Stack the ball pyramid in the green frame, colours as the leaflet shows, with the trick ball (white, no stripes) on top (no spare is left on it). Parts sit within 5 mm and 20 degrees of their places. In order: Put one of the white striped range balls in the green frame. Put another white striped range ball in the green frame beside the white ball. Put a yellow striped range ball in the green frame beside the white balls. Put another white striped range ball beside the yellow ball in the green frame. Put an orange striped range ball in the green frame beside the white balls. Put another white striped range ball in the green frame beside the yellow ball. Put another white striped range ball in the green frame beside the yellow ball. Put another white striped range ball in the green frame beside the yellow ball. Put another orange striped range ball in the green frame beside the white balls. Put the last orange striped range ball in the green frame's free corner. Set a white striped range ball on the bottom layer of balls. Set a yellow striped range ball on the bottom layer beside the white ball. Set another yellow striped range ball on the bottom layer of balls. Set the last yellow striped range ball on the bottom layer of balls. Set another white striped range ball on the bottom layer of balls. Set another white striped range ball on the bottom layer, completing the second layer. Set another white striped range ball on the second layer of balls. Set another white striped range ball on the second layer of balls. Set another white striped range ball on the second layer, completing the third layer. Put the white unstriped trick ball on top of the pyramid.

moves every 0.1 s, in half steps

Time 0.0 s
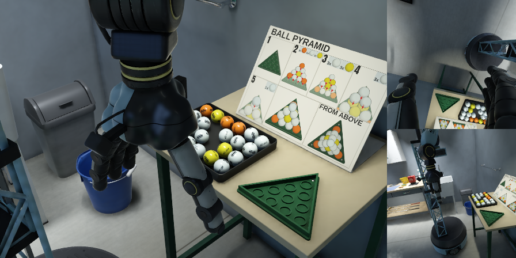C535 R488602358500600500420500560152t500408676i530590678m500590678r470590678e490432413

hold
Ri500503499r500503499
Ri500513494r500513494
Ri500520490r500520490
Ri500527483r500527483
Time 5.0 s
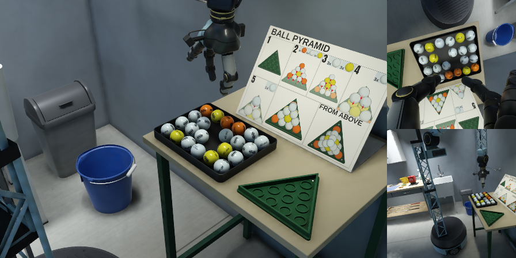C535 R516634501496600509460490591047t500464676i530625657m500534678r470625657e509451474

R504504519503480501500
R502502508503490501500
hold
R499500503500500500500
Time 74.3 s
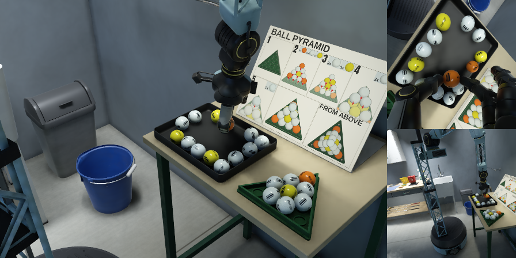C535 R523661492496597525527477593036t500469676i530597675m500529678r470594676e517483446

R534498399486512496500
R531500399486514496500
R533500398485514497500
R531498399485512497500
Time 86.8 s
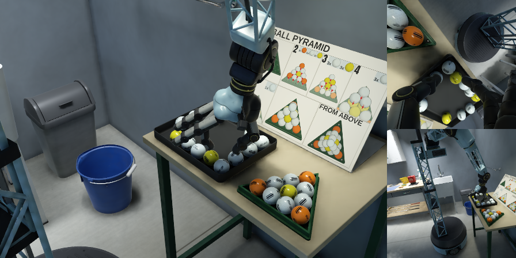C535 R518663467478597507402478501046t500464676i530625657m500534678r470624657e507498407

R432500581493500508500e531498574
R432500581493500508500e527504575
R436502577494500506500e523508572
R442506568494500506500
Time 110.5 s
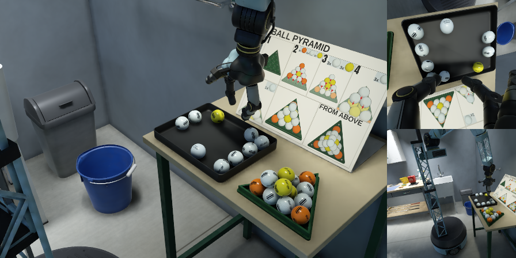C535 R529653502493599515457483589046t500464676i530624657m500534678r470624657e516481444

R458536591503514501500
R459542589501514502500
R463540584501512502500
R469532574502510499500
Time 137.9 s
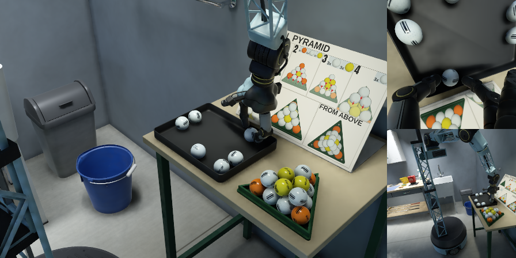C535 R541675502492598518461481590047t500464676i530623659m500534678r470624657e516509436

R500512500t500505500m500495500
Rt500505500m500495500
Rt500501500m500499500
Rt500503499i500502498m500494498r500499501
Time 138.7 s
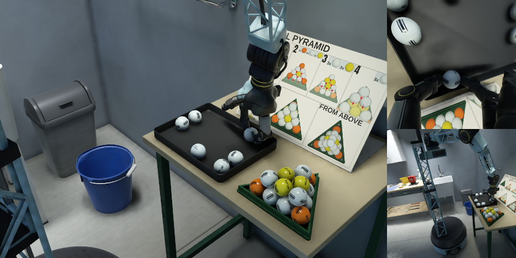C535 R541676502492598518461481590037t500469676i530617664m500529678r470618663e516510437

R503468485500502500500i500493505r500492506e500474484
R504450470497504499500i500495503m500488497r500492505e497450471
R506434450497506499500i500497502r500492505
R509424435497508499500r500492505
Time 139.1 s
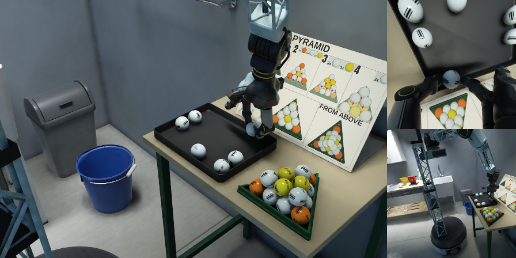C535 R541669498494598517463482591037t500468676i530606671m500529678r470609669e515500432

R511420424497510499500r500492505
R510422422496510500500r500492504
R509430421496510500500
R510440422496510500500
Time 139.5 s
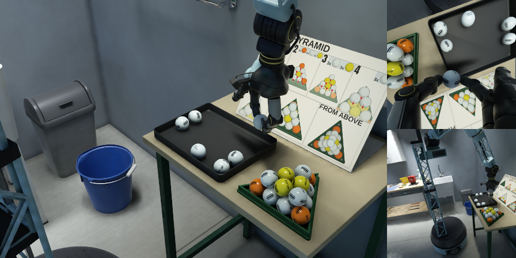C535 R544650479496599514470485594037t500468676i530606672m500529678r470598675e511483421

R510460422497510502500r500496501
R510480422497508502500e476486442
R511494420497508499500e478498446
R511498420497510499500e480498454
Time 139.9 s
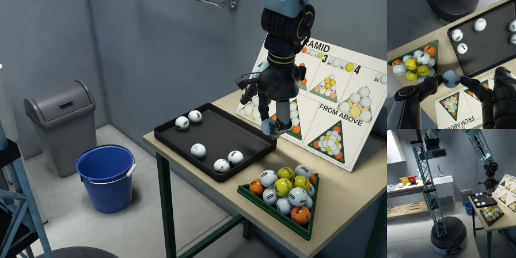C535 R547645462497599513476487596037t500468676i530606672m500529678r470594676e506478409

R510500422495510499500e482500462
R510502425495510499500e483498466
R509506432496508500500
R509506439497508499500
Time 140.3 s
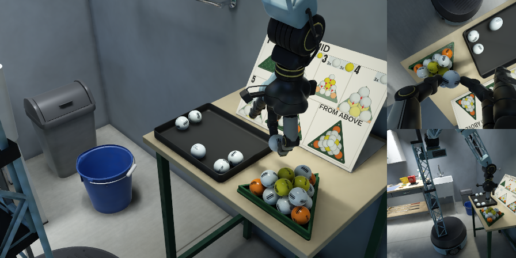C535 R549645446498600510483490598037t500468676i530606672m500529678r470594676e502478401

R506506462
R502502480497502499500
R500500493
hold
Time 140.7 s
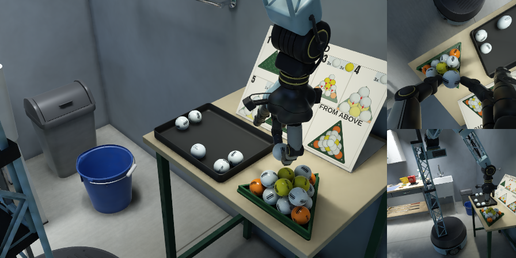C535 R550646440499600509486491599037t500468676i530606672m500529678r470594676e501478399

hold
R500514500
R500530500
R501540502
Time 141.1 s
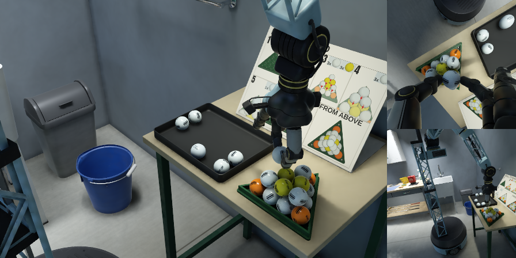C535 R550649440499600508486492599037t500468676i530606672m500529678r470594676e502481400

R502540499
R500534500
R498526501t500506499i500502499m500491498
R498518501t500502499i500501500m500497499
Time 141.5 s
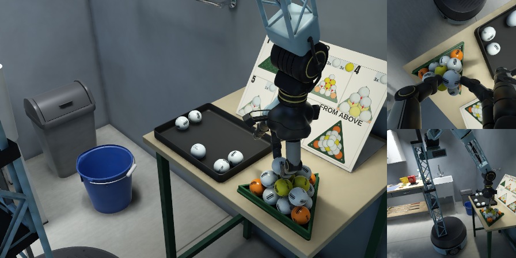C535 R550656440499600508486491599037t500468676i530606672m500529678r470594676e504488401

R500510500t500499500m500501500
R500504500
Rt500499500
R500500500t500499500m500501500
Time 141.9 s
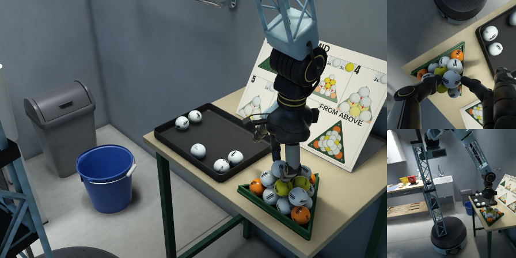C535 R550658440499600508486492599041t500467676i530605672m500531678r470594676e504489401

Rt500497500i500503498m500503500r500504498
hold
hold
R498494501i500508494r500512494
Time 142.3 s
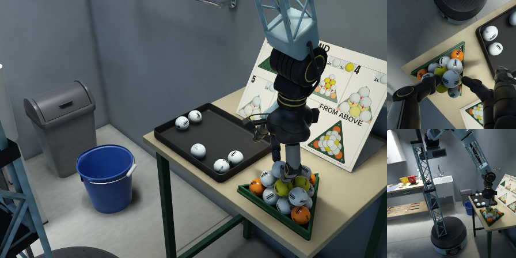C535 R550658440499600508486492599046t500464676i530606671m500533678r470597674e504489401

R498486501i500507495r500515492
R496468505i500513490r500519488
R493452511503502501500r500513491e491458492
R479442531503506501500i500509493r500510492e493448500
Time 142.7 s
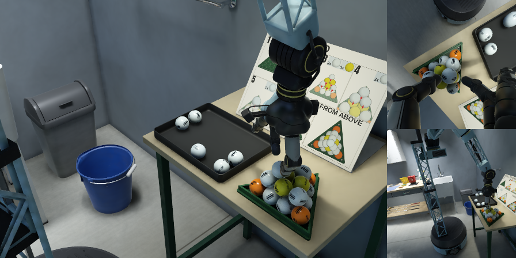C535 R549652442499600509486491599046t500464676i530614666m500534678r470616663e503483401

R463444547503508501500r500507495e498438517
R450460566505510501500i500505496r500505496e510444541
R444480574505512501500i500505496r500503498e517456557
R442492575505512501500i500505496e522466570
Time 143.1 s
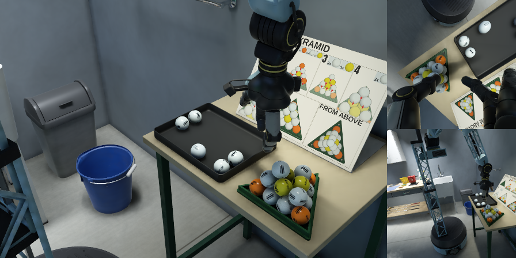C535 R539644454500599512494488599046t500464676i530619662m500534678r470624658e505471410

R443498573505510501500i500505495e525468587
R449500567505510501500i500504496e523474588
R455500558505508501500i500504496e520478586
R458500552504508500500i500503497e519478600
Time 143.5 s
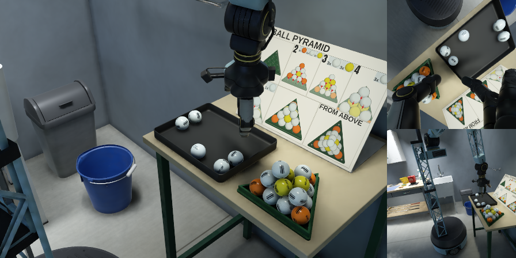C535 R528643468500599516501484599046t500464676i530620661m500534678r470625657e510464429

R460500551504508500500e516480616
R456500556505508501500e512484625
R457500557503508501500i500503497e507490612
R453504562503510501500i500503497e503498609
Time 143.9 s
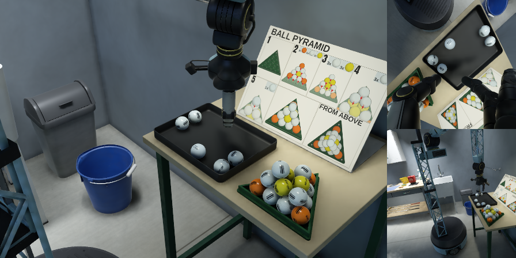C535 R520643480501598519507481598046t500464676i530619662m500534678r470625657e513461454

R445512569504510500500i500506494e500510620
R442524575506510499500e498526624
R441536578505512497500e496540620
R440546576503512498500e494552617
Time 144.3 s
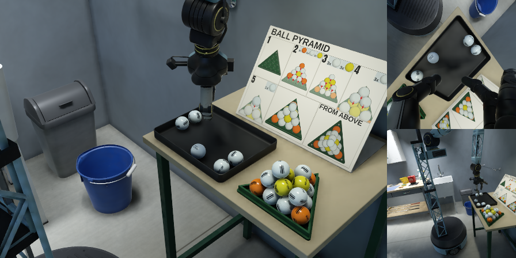C535 R508648496504597523516477596046t500464676i530619662m500534678r470625657e512466479

R442550575504512500500e490560610
R440552576506512499500e486564603
R441550574505510497500
R448542565505510497500
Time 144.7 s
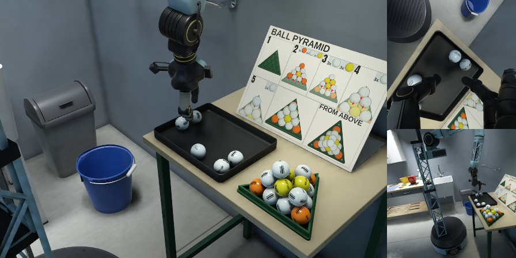C535 R495659512507596526524473593046t500464676i530619662m500534678r470625657e509479500

R458534555503508498500
R472520535502504499500
R485510518502502499500
hold
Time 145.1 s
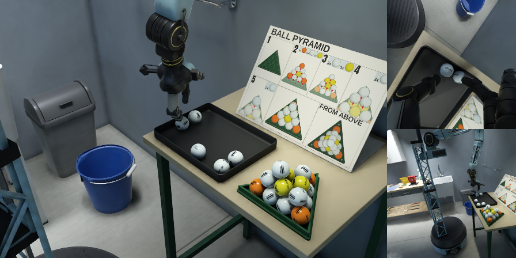C535 R489664520508596527527471592046t500464676i530619662m500534678r470625657e506485510

R498500501
hold
hold
R499516498
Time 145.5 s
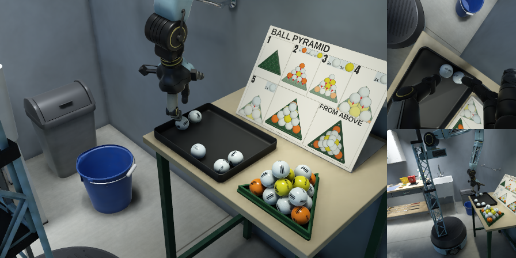C535 R489664520509596528528471592046t500464676i530619662m500534678r470625657e506485511

R499530498
R497540499i500503497
R498538501
R499534498i500506495
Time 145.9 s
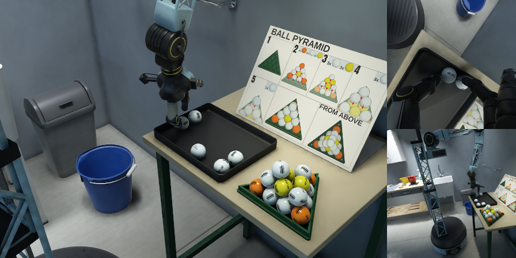C535 R488672520508596528528471592046t500464676i530618663m500534678r470625657e507493511

R500526500t500502500m500498500
R499520498t500505500m500495500
R500512500i500503497
Rt500505500m500495500
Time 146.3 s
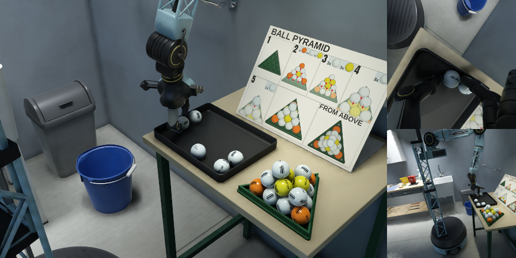C535 R488676520509596528528471592041t500467676i530624658m500531678r470625657e507498511

Rt500501500m500499500
Rt500502499i500501499m500495498r500499501
Rt500505498i500499501m500490497r500496503
Rt500507498i500495504m500487497r500491507
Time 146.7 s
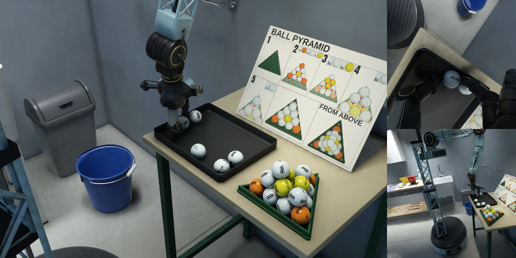C535 R488676520509596528528471592038t500468676i530621661m500529678r470623659e507498511

R500496500i500492506m500489497
R502488496t500508498i500491506m500489497r500492506
R509468488i500492506r500492506
R518448476i500492505r500492505
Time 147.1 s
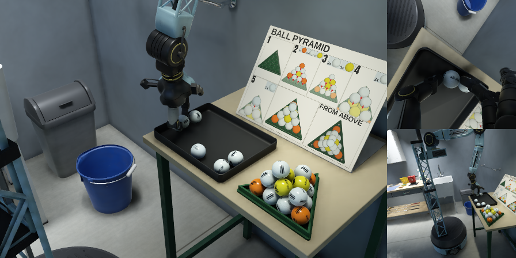C535 R489673519509596528528471592037t500468676i530611668m500528678r470613666e507495510

R531432461498500501500i500492505r500492505
R540426449497500502500i500496502r500492505
R547422441i500495503r500492505
R548422440498500501500i500495502r500492504
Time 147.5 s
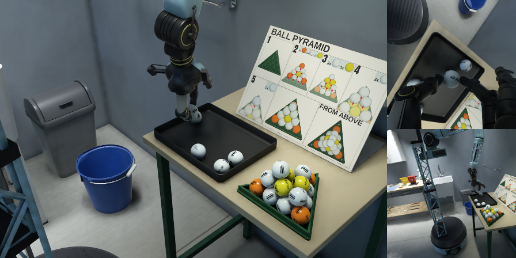C535 R497658509508596526528472592036t500469676i530604672m500528678r470603673e510478499

R547428438497500502500
R547440438497500502500i500497501r500496502
R547460438497500502500i500495502r500497501
R549478437497500502500
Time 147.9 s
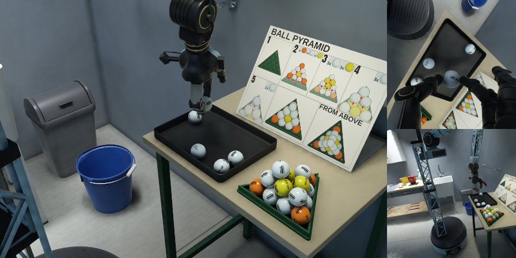C535 R506646497508597524528474593036t500469676i530599674m500528678r470597675e511463481

R550492439497500502500
R548498440
R547500438498500501500
R546500436497500502500
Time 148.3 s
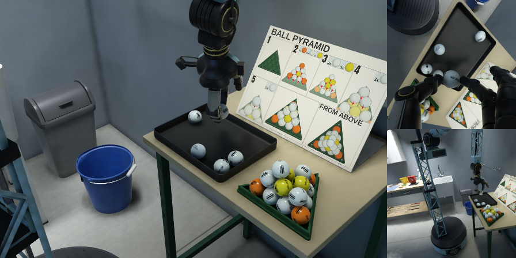C535 R518644482507597522528477593036t500469676i530595676m500528678r470595676e513461462

R547500438
R548498440498502501500
R547498438497502499500
R547500438497500499500
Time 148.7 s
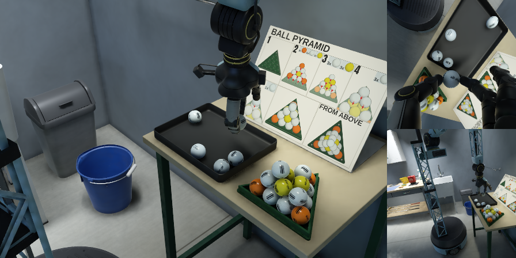C535 R528644469506598520528479594036t500469676i530595676m500528678r470595676e512462440

R547500441498500501500
R547500438498500501500
R548498435497500499500
R548500440497500499500
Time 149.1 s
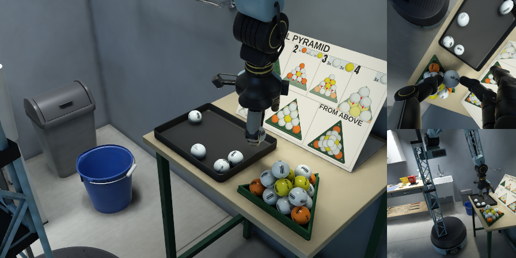C535 R538644455505598518528482594036t500469676i530595676m500528678r470595676e507467415

R547500441498500501500
R547500438498502501500
R547500438497502499500
R548502442496500500500
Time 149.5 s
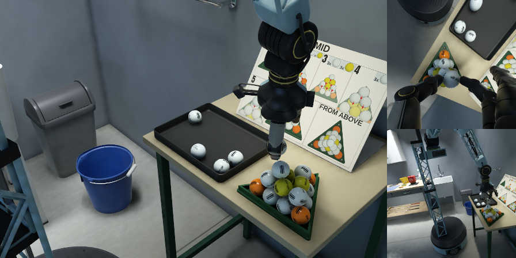C535 R549644442505599516529484594036t500469676i530595676m500528678r470595676e501474399

R542506448
R536508454
R523506468
R512502484497500499500
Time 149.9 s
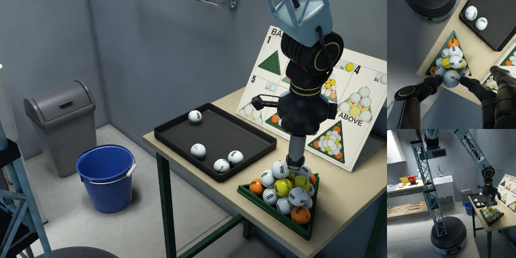C535 R556646432504599515529485595036t500469676i530595676m500528678r470595676e497480392

R503500498
hold
hold
hold
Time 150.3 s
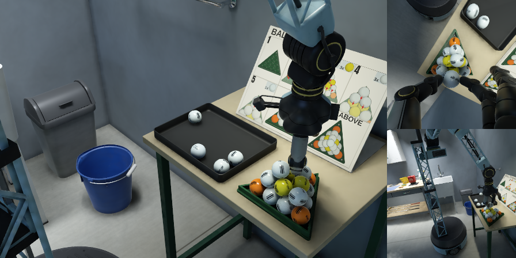C535 R557646432504599513529486595036t500469676i530595676m500528678r470595676e498480393

R502512499
R505528497
R503538498
R500538500
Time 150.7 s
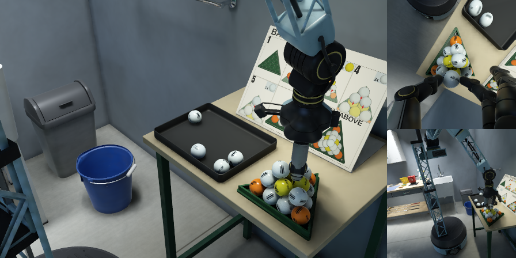C535 R557651431504599514529486595036t500469676i530595676m500528678r470595676e499485393

R497534502
R495528503t500506499m500492498
R499518503t500502500m500497500
R499510503t500499500m500501500
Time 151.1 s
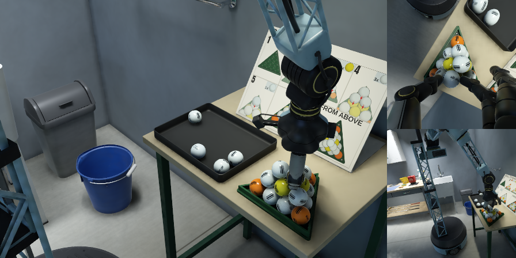C535 R557657432504599514529486595037t500468676i530595676m500529678r470595676e500490394

hold
R498500501t500499500
Rt500499500m500501500
Rt500497500m500503500
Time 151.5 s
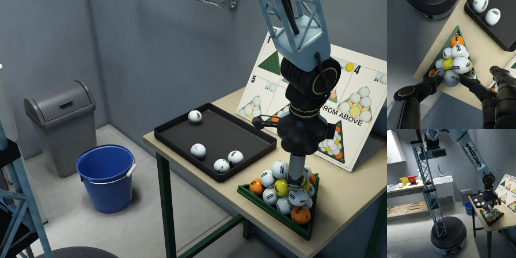C535 R557658432504599513529486595040t500467676i530595676m500530678r470595676e500490395

hold
hold
R500494500i500511494m500502500r500511494
R500486500i500517491r500517491
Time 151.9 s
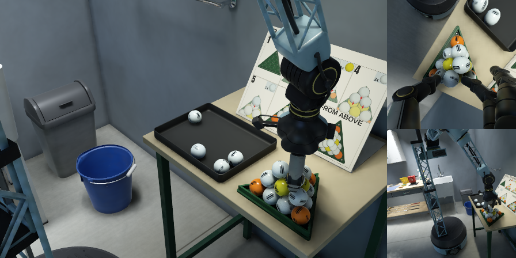C535 R557657432504599513529486595045t500464676i530597675m500533678r470597675e500490395

R496470505i500517490r500517490
R492458514i500515490r500515490
R481454534500502500500i500513490r500513491
R468462553501504502500i500510492r500510493
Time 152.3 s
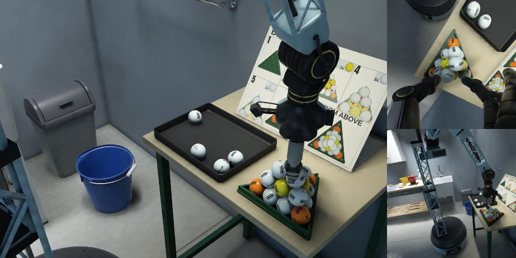C535 R555649435505599513529486595046t500464676i530618662m500534678r470618662e501481397

R458476571501504502500i500506495r500506495e520452555
R452490581502504499500i500503497e529460573
R450498585502504499500i500502499r500502498e535462596
R450498585
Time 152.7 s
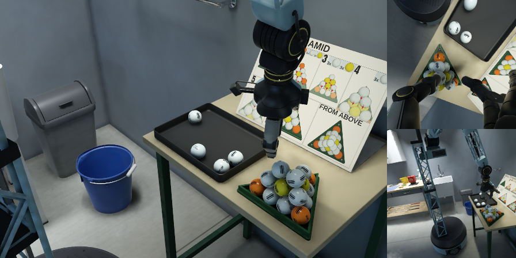C535 R546646449506599514532485594046t500464676i530624657m500534678r470622660e507471413

R453498578501504502500r500504496
R456500572
R457500569500504500500
R456500572r500504496
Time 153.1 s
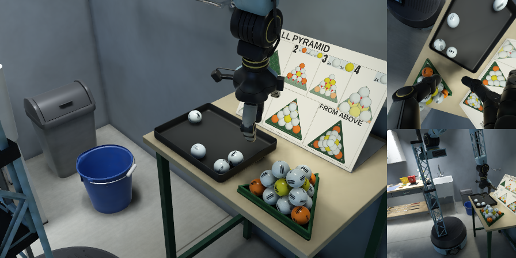C535 R535646467506599515535484592046t500464676i530624657m500534678r470622660e512465439

R458498575500502500500
R455500577500504500500e502488619
R451500579500504500500e497494618
R449502583500504500500e491496623
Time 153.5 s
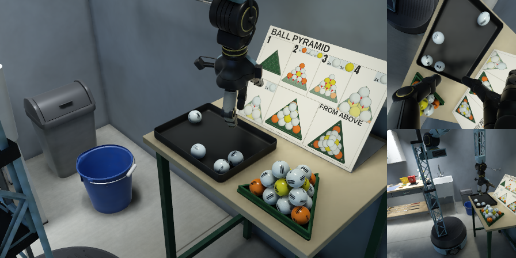C535 R526646484507599516537483591046t500464676i530624657m500534678r470622660e513463465

R449506587502504499500e485504626
R450516585502504499500e483516623
R449528583500504500500
R450540585500504500500
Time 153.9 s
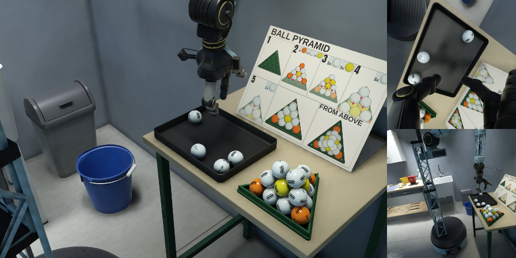C535 R516649500507598516540482590046t500464676i530624657m500534678r470622660e510466491

R450546585500504500500
R450550585502504499500
R452548581
R456542572502502499500
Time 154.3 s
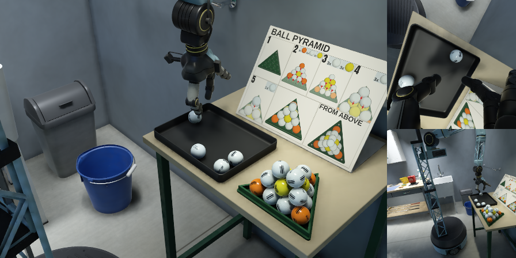C535 R504660520508598517543481588046t500464676i530624657m500534678r470622660e504477513

R462532559502504499500
R478518538
R489508518
R496502505
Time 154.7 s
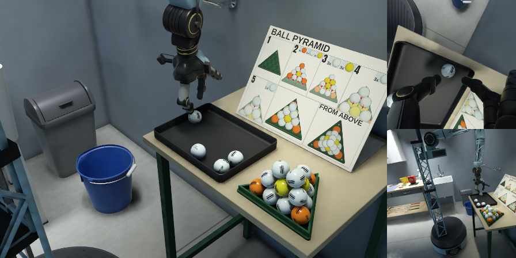C535 R499665529509598517545481587046t500464676i530624657m500534678r470622660e499482523

hold
hold
R500514500
R500530500
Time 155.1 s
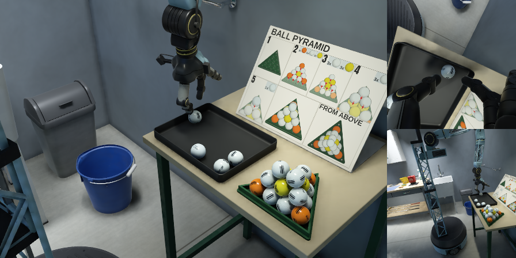C535 R498666529509598517544481587046t500464676i530624657m500534678r470622660e499483523

R497540499
R500538500
R500534500
R501526502t500502500m500498500r500503497
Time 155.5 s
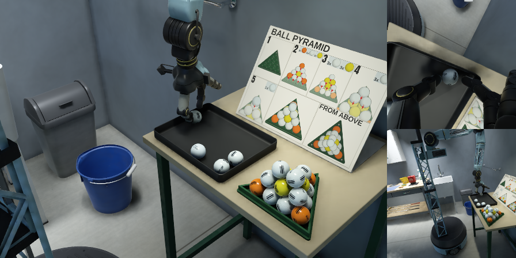C535 R498674529508598517544481588046t500464676i530624657m500534678r470622660e500491524

R499518498t500505500m500495500
R500512500
Rt500505500m500495500
Rt500501500m500499500
